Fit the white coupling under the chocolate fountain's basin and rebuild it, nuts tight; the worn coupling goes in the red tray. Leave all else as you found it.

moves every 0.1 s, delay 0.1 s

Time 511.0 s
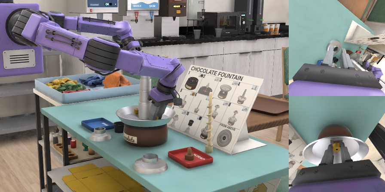C513 R511608615479591536414501449025e468534533 L495579731536584460557446438026e394522734

R501499501501560501500e482488474
R501499501501557501500
R501499501501555500500
R501499500501554500500
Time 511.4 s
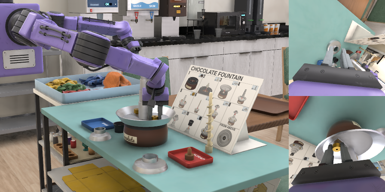C513 R511608615507591541401501514025e464530526 L495579731536584460557446438026e394522734

R501499500501552500500
R501500499501547500500
R500500499501539500511
R500499500501514500500
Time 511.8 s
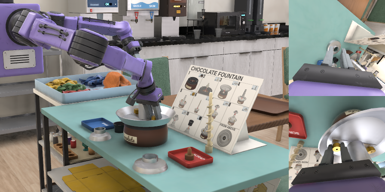C513 R512608615528591531424501565027e464530526 L495579731536584460557446438026e394522734

R500498501501487500500
R500498502500461500500
R498499502500446500500e499499499
R497499502500437500500
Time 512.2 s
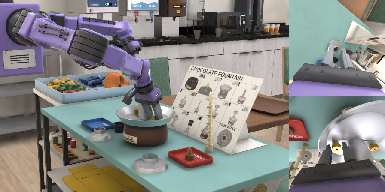C513 R512608615523591534416500554036e463529526 L495579731536584460557446438026e394522734

R497500501501431500500
R497499501501427500500e514513520
R498499500501425500500
R497500499501423501500e522521538
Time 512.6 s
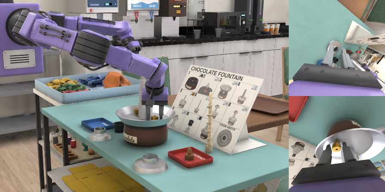C513 R511608615493591540402500482036e467533531 L495579731536584460557446438026e394522734

R498500499501423501500
R499500499501423501500
R499500498501423500500e522514553
R499500498500429500500
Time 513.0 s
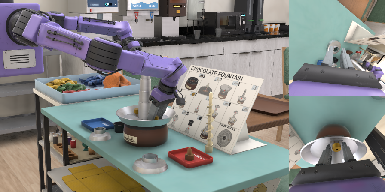C513 R510608615464591521450500414036e475538546 L495579731536584460557446438026e394522734

R499500498499440499481
R500500499499465499500
R500500500499496499500
R501500501500527499500e495500484
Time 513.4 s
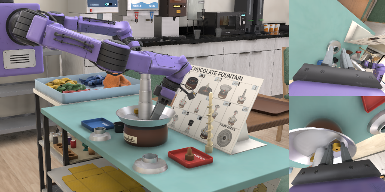C513 R510608614458591497508500400026e478540555 L495579731536584460557446438026e394522734

R501499502500551500500
R501499502500564500500
R501499502500571500500e480488450
R501499502500572500500
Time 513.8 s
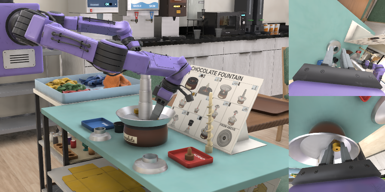C513 R510608615462591519456500410025e474538544 L495579731536584460557446438026e394522734

R501499501500573500500
R501499501500570500500
R501499501500567501500e479486468
R501499500501562501500
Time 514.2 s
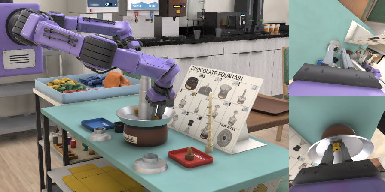C513 R511608615488591540405501470025e467532530 L495579731536584460557446438026e394522734

R501499500501559501500
R501499499501557501500
R501499499501556500500
R500500498501552500500
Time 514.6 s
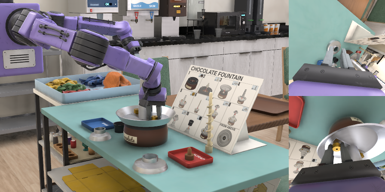C513 R512608615515591539406501535025e463530526 L495579731536584460557446438026e394522734

R500500498501547500511
R499500499501527500500
R499499500501501500500
R499498502500473500500
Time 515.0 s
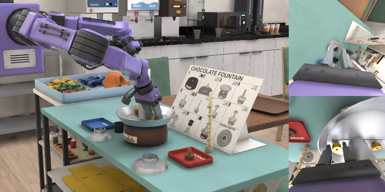C513 R512608615531591528432500573036e464530526 L495580731536584460557446438026e394522734

R499498502500453500500e497500497
R498499502500441500500
R497499501501434500500
R497499501501431500500
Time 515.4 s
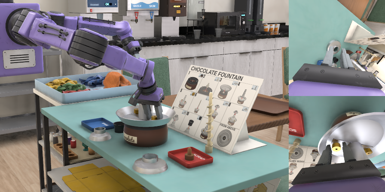C513 R511608615513591539405500532036e464530526 L495579731536584460557446438026e394522734

R497499500501428500500
R498500500501427500500e521518533
R498500499501426501500
R498500499501426501500
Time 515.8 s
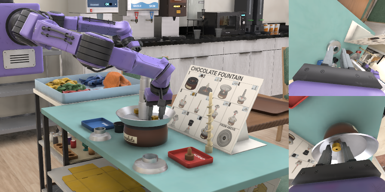C513 R511608615481591537411500454036e470535535 L495579731536584460557446438026e394522734

R498500499500427500500e523514549
R499500499500431500500
R499500498500441500500
R500500498499455500500e509507531
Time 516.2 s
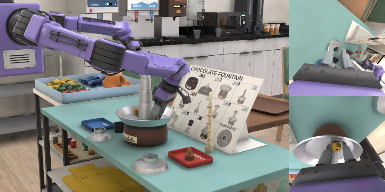C513 R510608615460591513471500404036e476539550 L495580731536584460557446438026e394522734

R500500499499473500500
R500500499499487499500
hold
hold
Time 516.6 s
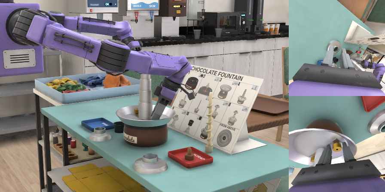C513 R510608614458591499502500400036e477540555 L495579731536584460557446438026e394522734

R500500500500500500500
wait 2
R500500501500511500481
R500500501500525500500
R500499501500543500500
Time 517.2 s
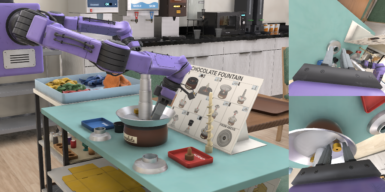C513 R510608614458591501497500400026e477540553 L495579731536584460557446438026e394522734

R500499502500556500500e486493461
R500499502500564500500
R500499502500568500500
R500499502501569500500
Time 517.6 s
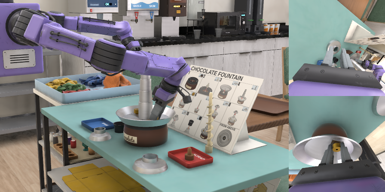C513 R510608615467591525440500420025e472537540 L495579731536584460557446438026e394522734

R500499502501567500500e477485460
R500499502501564501500
R500499501501560501500
R501499501501557501500
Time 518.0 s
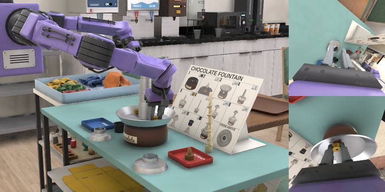C513 R511608615493591541402501482025e465532529 L495579731536584460557446438026e394522734

R501499501501555501500
R501499500501553501500
R501499500501552500500
R501499500501548500500
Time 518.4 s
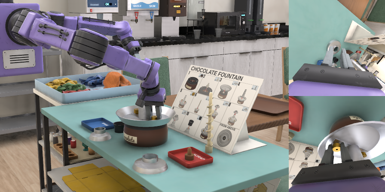C513 R512608615518591537410501543025e463529526 L495579731536584460557446438026e394522734

R500500500501539500511e502505503
R500499500501514500500
R499499501501487500500
R500498502500462500500
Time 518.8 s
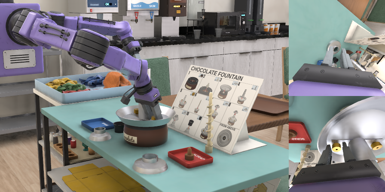C513 R512608615530591529430500572036e464530526 L495579731536584460557446438026e394522734

R498498502500446500500
R498499502500436500500
R497499501501431500500e509509512
R497500501501427500500
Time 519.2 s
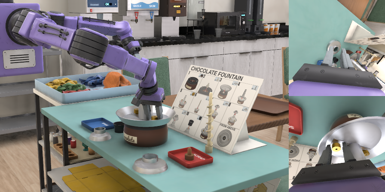C513 R511608615509591540402500522036e464530527 L495579731536584460557446438026e394522734

R497500500501425501500
R498499499501423501500e523519539
R499499499501423501500
R499500498501423501500
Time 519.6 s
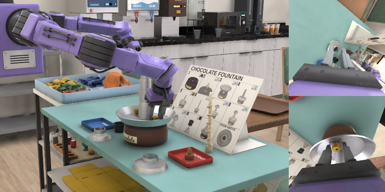C513 R511608615476591533418500442036e471536538 L495579731536584460557446438026e394522734

R499500498501423500500e521514552
R499500498500429500500
R499500499500440499481
R499500499499465500500
